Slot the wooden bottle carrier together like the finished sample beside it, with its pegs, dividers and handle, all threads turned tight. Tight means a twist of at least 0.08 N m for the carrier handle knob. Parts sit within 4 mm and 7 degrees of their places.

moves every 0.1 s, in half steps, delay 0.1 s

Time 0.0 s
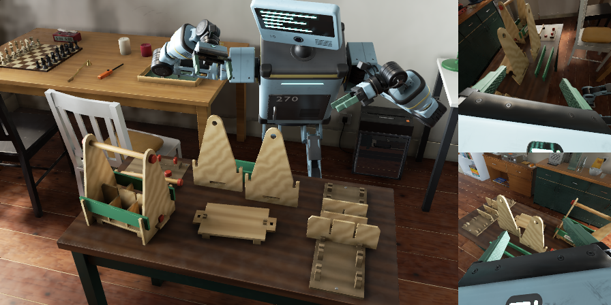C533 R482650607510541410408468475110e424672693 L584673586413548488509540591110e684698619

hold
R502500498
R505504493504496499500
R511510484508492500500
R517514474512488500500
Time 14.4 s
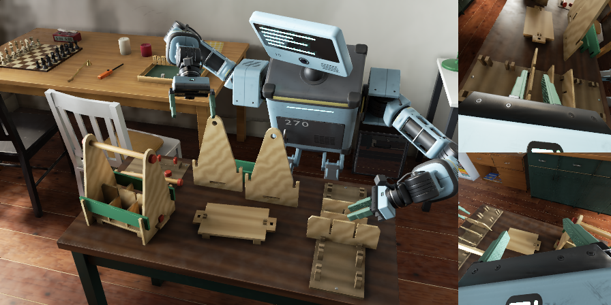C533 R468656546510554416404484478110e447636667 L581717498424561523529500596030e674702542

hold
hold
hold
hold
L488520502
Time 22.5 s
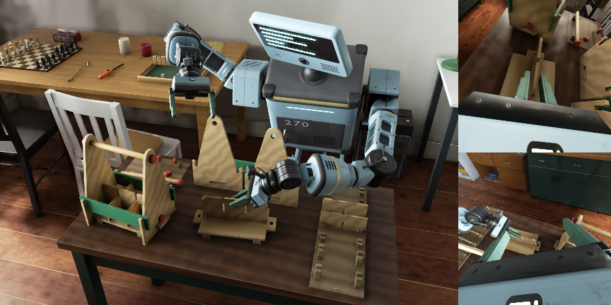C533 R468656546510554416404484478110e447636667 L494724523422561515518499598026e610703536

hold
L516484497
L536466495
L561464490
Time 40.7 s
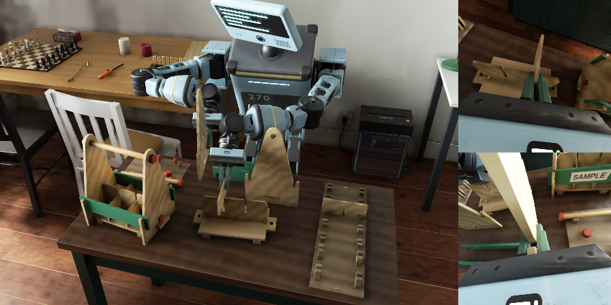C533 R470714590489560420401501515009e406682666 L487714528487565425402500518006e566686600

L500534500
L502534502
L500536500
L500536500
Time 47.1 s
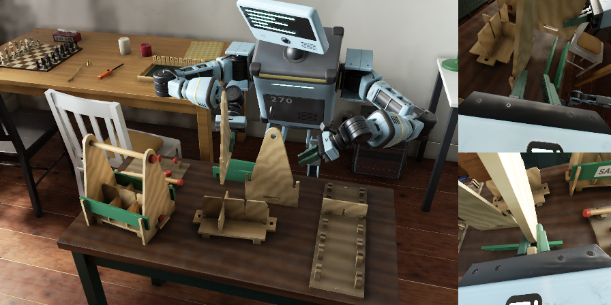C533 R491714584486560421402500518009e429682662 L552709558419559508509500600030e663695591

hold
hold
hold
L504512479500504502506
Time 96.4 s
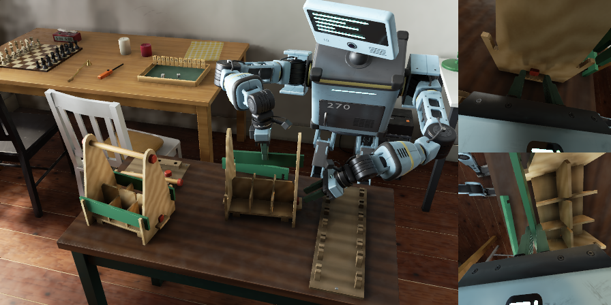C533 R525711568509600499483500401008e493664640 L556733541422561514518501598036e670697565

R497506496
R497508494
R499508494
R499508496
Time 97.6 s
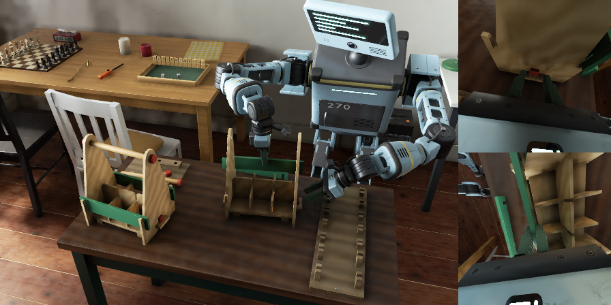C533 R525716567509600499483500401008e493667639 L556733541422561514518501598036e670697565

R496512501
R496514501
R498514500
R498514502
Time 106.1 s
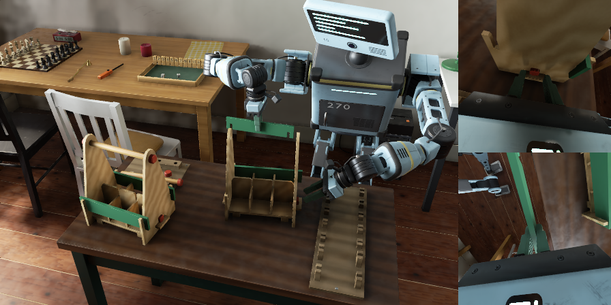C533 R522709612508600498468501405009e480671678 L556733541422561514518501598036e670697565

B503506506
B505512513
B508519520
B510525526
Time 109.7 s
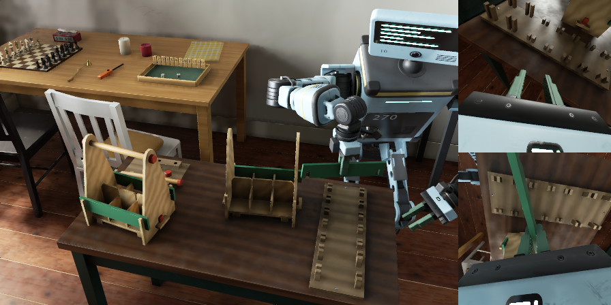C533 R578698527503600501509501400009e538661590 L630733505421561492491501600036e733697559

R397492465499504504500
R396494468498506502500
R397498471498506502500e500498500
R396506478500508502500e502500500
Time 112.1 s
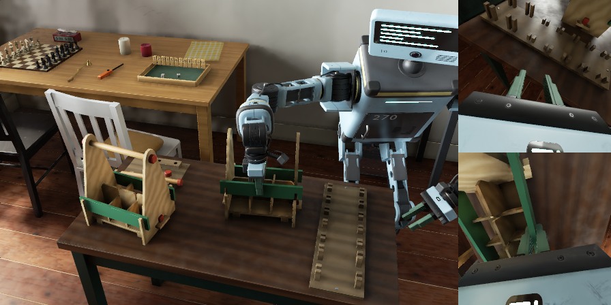C533 R518717528510599499484500401009e526673604 L630733505421561492491501600036e733697559

R500510500
R500510500
R500512500
R500512500
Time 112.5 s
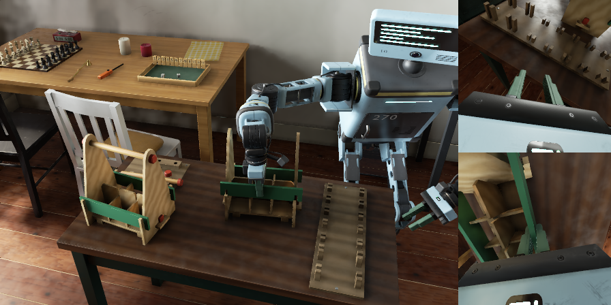C533 R518719528510599499483500401009e525673604 L630733505421561492491501600036e733697559

R498512500
R498514500
R498514502
R498514502
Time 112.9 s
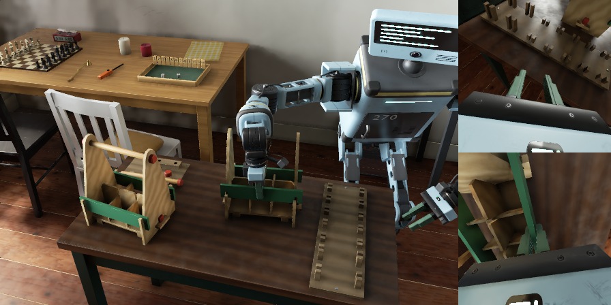C533 R518721528510599498484500401009e525674604 L630733505421561492491501600036e733697559

R498514502
R498514502
R498514502
R498514502
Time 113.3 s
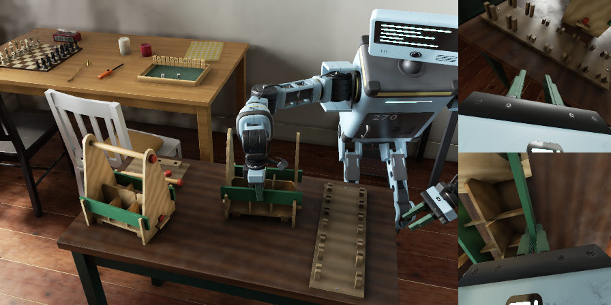C533 R518723528510599498484500401009e525675605 L630733505421561492491501600036e733697559

hold
R500508500
hold
hold
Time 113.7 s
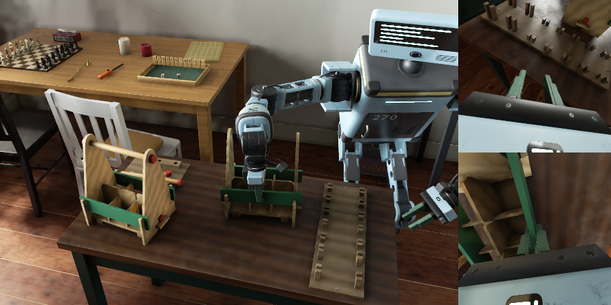C533 R518724528511599498483500401009e525675605 L630733505421561492491501600036e733697559

hold
R500506500501500504500
R500506500501500506500
R500510500
R500514500
R502518500
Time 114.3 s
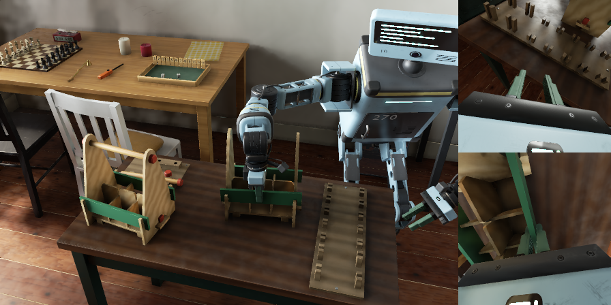C533 R518724528509600499483500401009e525675605 L630733505421561492491501600036e733697559

R502520500
R502522500
R502524500
R502526500
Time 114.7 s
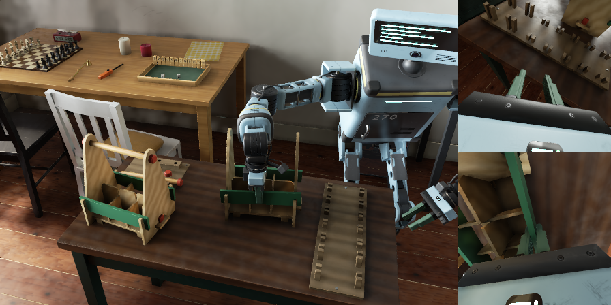C533 R518726528508600498483500401009e525676605 L630733505421561492491501600036e733697559

R500528500
R500528500
R500526500
R500526500
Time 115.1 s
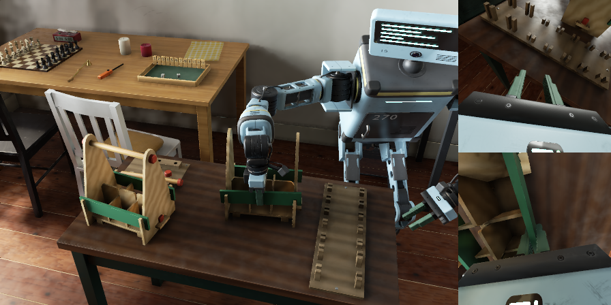C533 R518728528508600499483500401009e525677605 L630733505421561492491501600036e733697559

R498526500
R498524500
hold
hold
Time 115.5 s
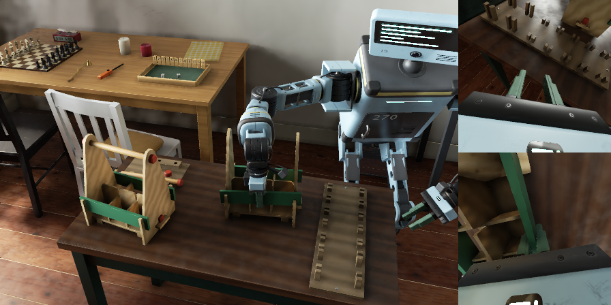C533 R519730528508600499483500401009e525677605 L630733505421561492491501600036e733697559

hold
R496514501
R494514501
R494516501
R494518501
R494522501
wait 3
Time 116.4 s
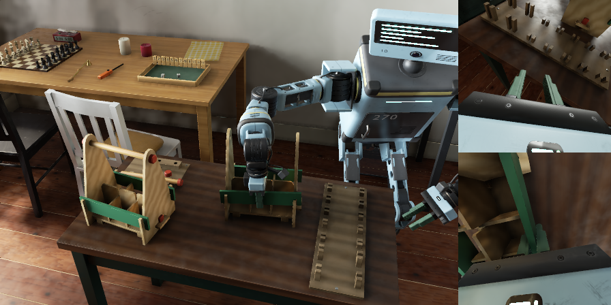C533 R518730528508600498483500401009e525678605 L630733505421561492491501600036e733697559

R496516501502500502500
R498512500503500504500
R498508500
R500502500501500506500
R500498500502500508500
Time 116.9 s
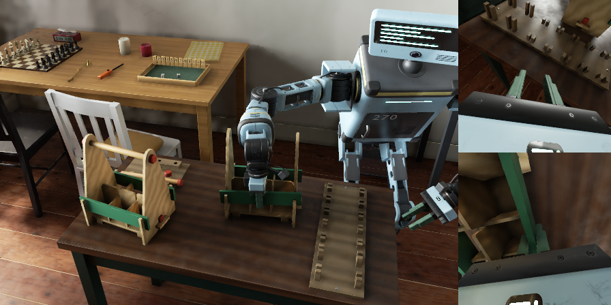C533 R518730528508600499483500401009e525677605 L630733505421561492491501600036e733697559

R500494500502500508500
R500490500
R500488500501500506500
R500486500
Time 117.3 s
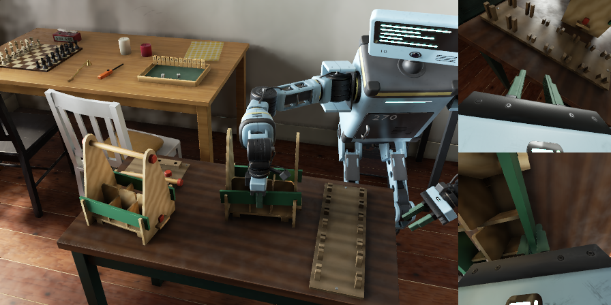C533 R518730528504600499483500401009e525677605 L630733505421561492491501600036e733697559

R500486500
R500490500
hold
R500496500
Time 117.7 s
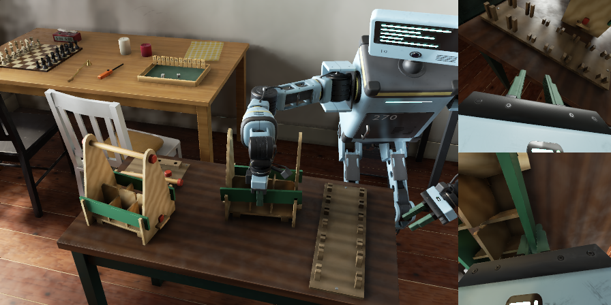C533 R518728528501600500483500401009e525676604 L630733505421561492491501600036e733697559

hold
hold
R500500500
R500504500501500504500
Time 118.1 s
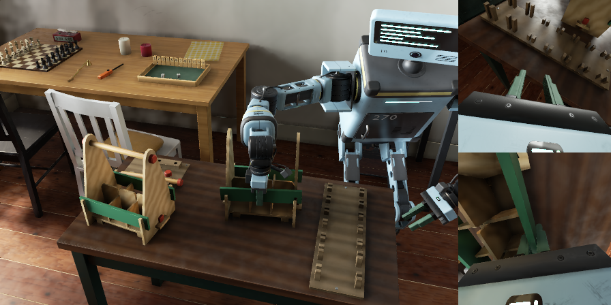C533 R518728528502600500483500401009e525676604 L630733505421561492491501600036e733697559

R500506500502500508500
R498508500502500508500
R498508500502500508500
R500510500
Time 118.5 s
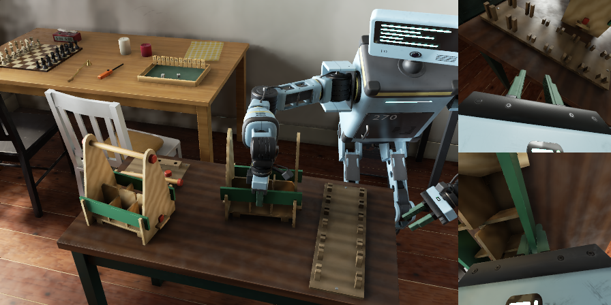C533 R518729528497600501483500401009e525676604 L630733505421561492491501600036e733697559

R500512500501500504500
R500514500e500496498
R500518500
R502520500
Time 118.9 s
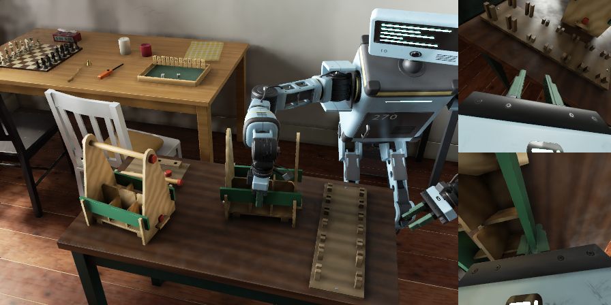C533 R517730528496600501483500401009e525676604 L630733505421561492491501600036e733697559

R502522502
R504524501
R504524501
R500500498500500500500
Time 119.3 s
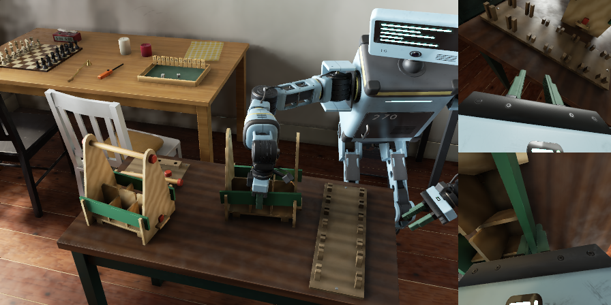C533 R518732528495600500483500401009e525676604 L630733505421561492491501600036e733697559

R500498500
R502498500500500500500
hold
hold
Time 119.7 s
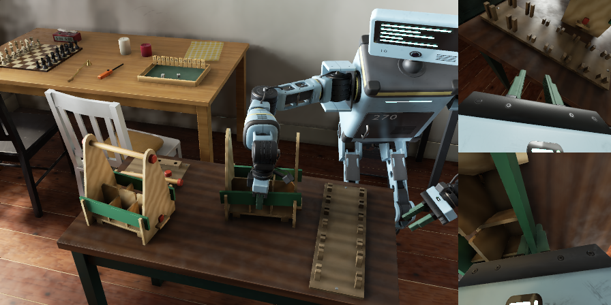C533 R518732528495600501483500401009e525676604 L630733505421561492491501600036e733697559

hold
R500500500500500500515
hold
R502500502
hold
R500498500
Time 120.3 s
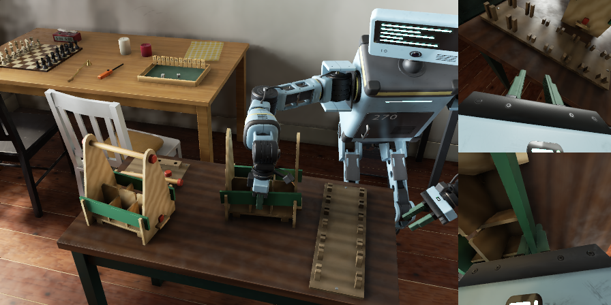C533 R518732528495600501483500401014e525676604 L630733505421561492491501600036e733697559

hold
hold
R500484500
R500462500
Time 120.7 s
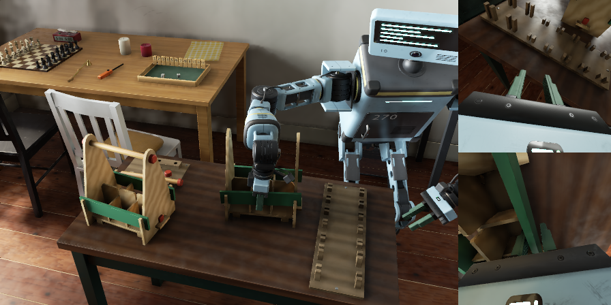C533 R518731528495600501483500401024e525676604 L630733505421561492491501600036e733697559

R509444496499500494500
R523438493499500486500
R537448493498500478500
R547460491497500474500
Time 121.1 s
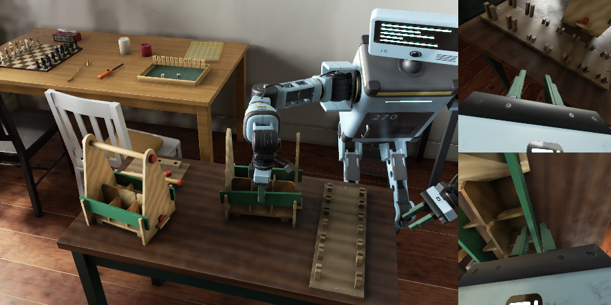C533 R520721527500600500483500401024e526673604 L630733505421561492491501600036e733697559

R547474493497500474500
R540482494497500476500
R524488495499500484500
R510496498
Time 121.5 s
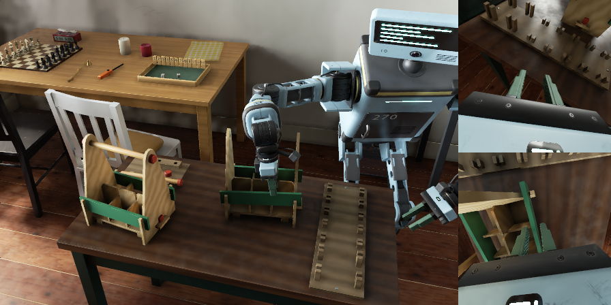C533 R530714526519598497484501401024e526673603 L630733505421561492491501600036e733697559

hold
hold
R500500500500500500476
hold
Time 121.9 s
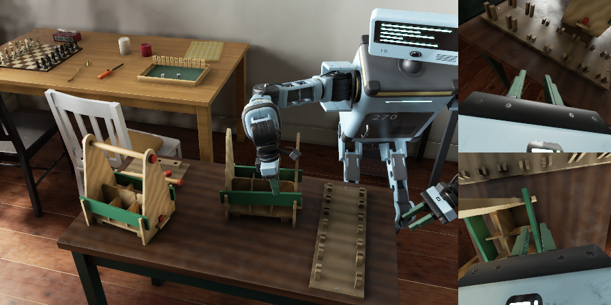C533 R531713525522598497484501401024e527673602 L630733505421561492491501600036e733697559

hold
hold
hold
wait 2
R500506502
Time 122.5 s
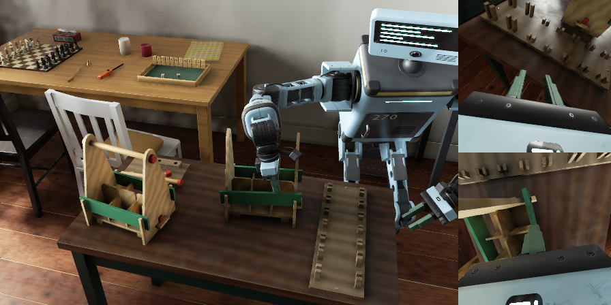C533 R531713525522598497484501401000e527673602 L630733505421561492491501600036e733697559

R501510504
R499510504
R498510502
R500512500
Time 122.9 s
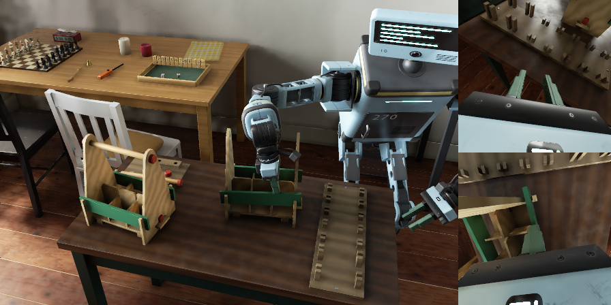C533 R531715526521598497484501401000e526673603 L630733505421561492491501600036e733697559

R502512500
R502518500
R502522500500500500500
R502524500
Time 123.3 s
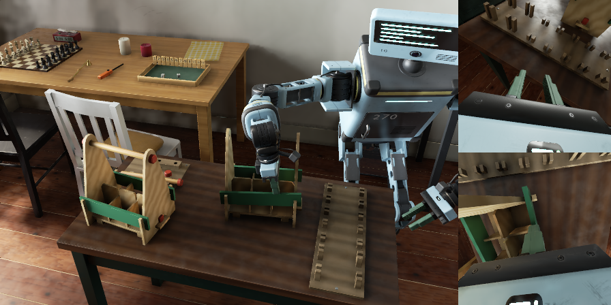C533 R531716526521598497484500401000e526674603 L630733505421561492491501600036e733697559

R500514500
R500510500
R500510500
R500512500
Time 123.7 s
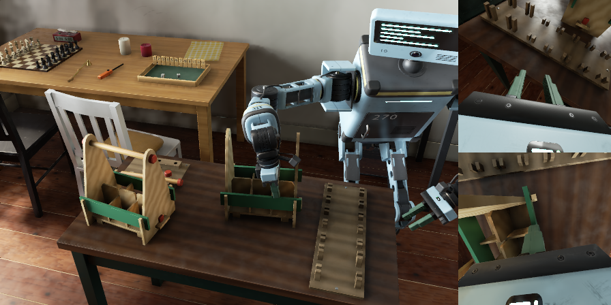C533 R531720526521598497484500401000e525675604 L630733505421561492491501600036e733697559

R498514500
R498518500
R498520500
R498522500
hold
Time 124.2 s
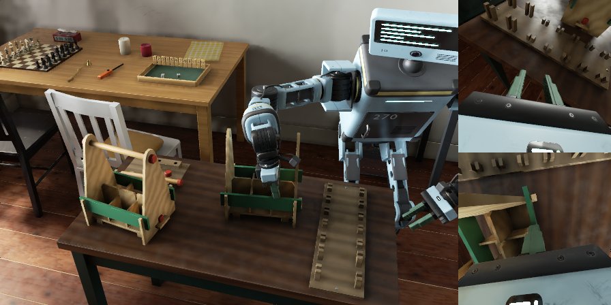C533 R531720526521598496484499401000e525675604 L630733505421561492491501600036e733697559

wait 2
R498518500 L500498500
R498494500 L514478511499500506500
R500466500500500500500e504480499 L531454524498500513500
R507428496493498495500 L546432536498500519500
R516404497489496488500 L554418544498500523500
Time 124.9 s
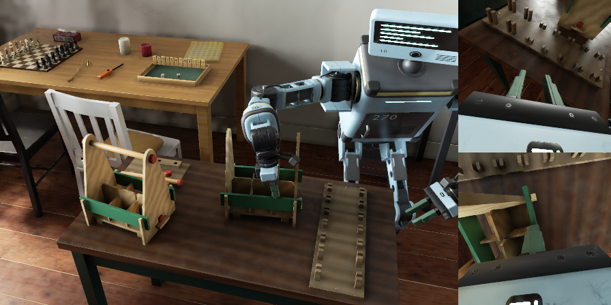C533 R531717526521598497484500401000e525674604 L633728508418557492491501600036e740696560

R520404496486492480500 L558418546498502523500
R525408491481488477500 L558416546498502523500
R527412493481488475500 L556418546499500525500
R531410494482488473500 L556416546497500525500
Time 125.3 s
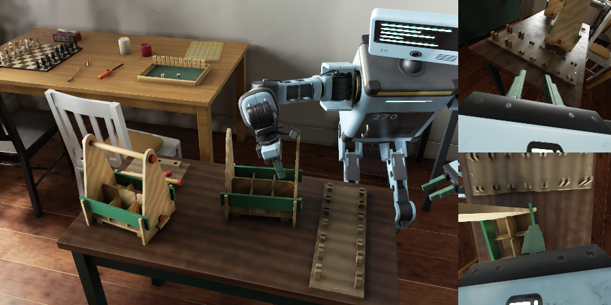C533 R535697525534593487489490401000e526669604 L646710517410542491491501600036e760695566

R533410493482488473500 L558416546496502523500
R533410493483490475500 L558416546498502523500
R536410495482488473500e511472494 L558416546498502523500
R538410495482488473500e514474489 L558416546498502523500e554500548
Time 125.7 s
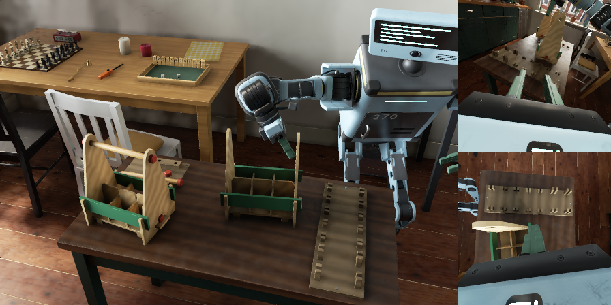C533 R542676524553582479495478403000e527665603 L659691527404525491491501600036e775695575

R534418495485490476500 L558416546499500525500e548498548
R530434496488490482500 L558416544496500523500
R516464499492494489500 L550426539498502521500
R504490499 L541440533500502518500
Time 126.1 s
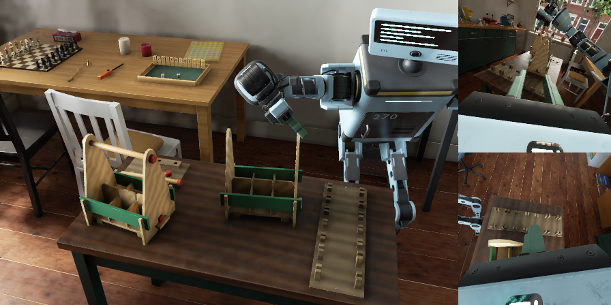C533 R550659523568569475499467406000e531660600 L673672537401508490490501600036e786695585

L524466520
L507488507498500502500
hold
hold
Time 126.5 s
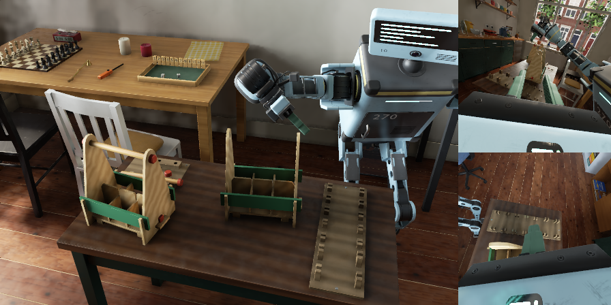C533 R550657523569567475499466406000e531660600 L679664542400500491491500600036e790695590

R500500500
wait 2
B500497499
B499494498
B498491497
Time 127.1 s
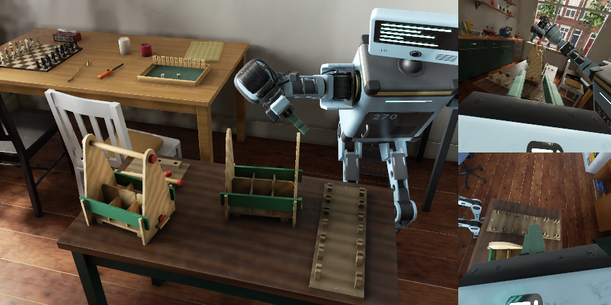C533 R550657523569568474499466406000e530660600 L678664542400500491491500600036e789696590

B498488496
B498485495
B498483494
B497481494
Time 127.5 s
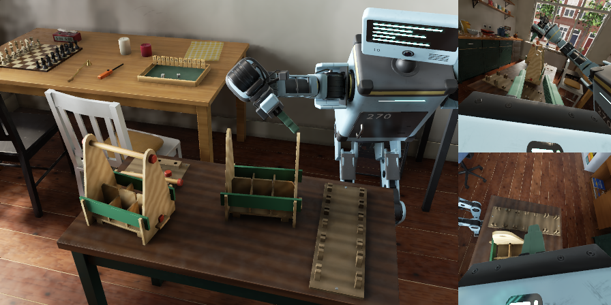C533 R542657526569567473497466406000e524660603 L670664543400500493493500600036e783696589

B497478493
L500500500 B496475492
B496473491
B496471490
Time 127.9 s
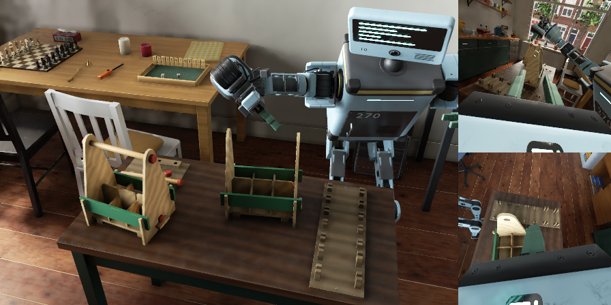C533 R528657530568567472495466406000e513660607 L657664544400500495495500600036e772696588

B495469490
B495467490
B495465489
B494465488
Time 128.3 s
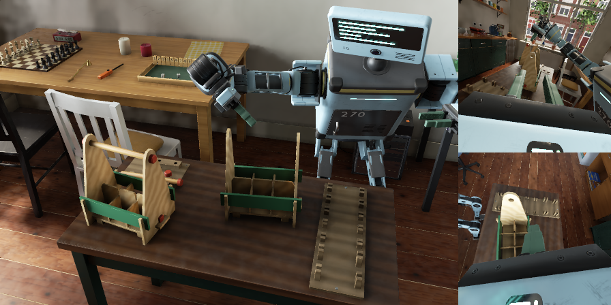C533 R510657537567567470492466406000e498660614 L640664547400500498498500600036e756696587

B494464487
B494463487
B494461488
B494461488
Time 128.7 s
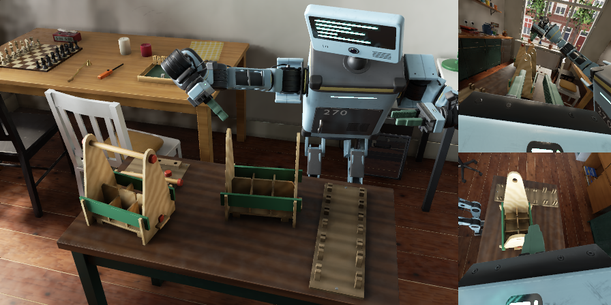C533 R489657546566567467488466407000e481660624 L619664551400500502502500600036e737696587

B494461487
B494462487
B494462487
B495462488
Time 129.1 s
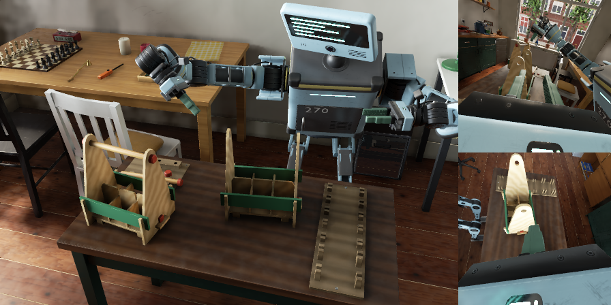C533 R468657556565567465485466407000e462660634 L598664556400500506506500600036e717696587

B495462488
B494464488
B494465488
B495466489
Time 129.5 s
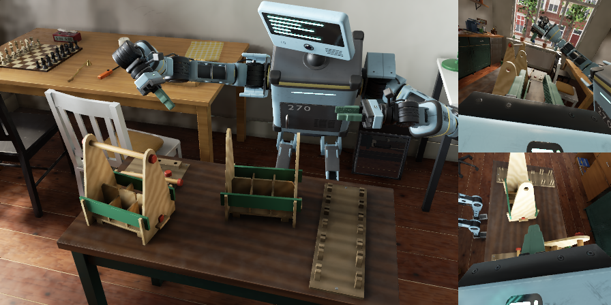C533 R447657567563567462481466408000e444660645 L577664561400500510510500600036e698696588

B495468489
B495470490
B496472491
B496474492
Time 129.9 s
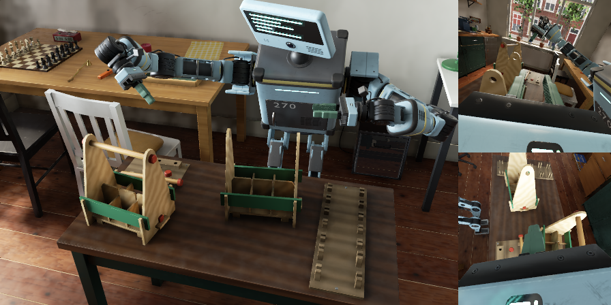C533 R430657576562567460478466409000e430660655 L560664567401500513513500599036e681696590

B496476492
B497478493
B498481493
B498483494
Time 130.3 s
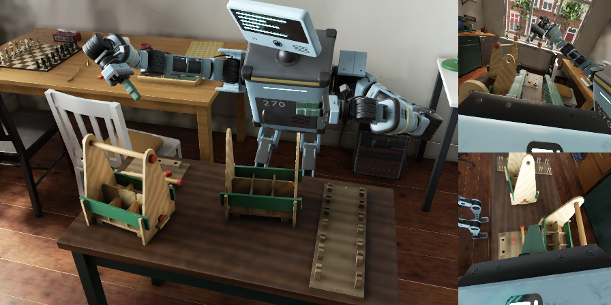C533 R418657584561567459476466409000e419660662 L547664571401500515515500599036e668696591

B498486496
B498489497
B499492497
B499495498
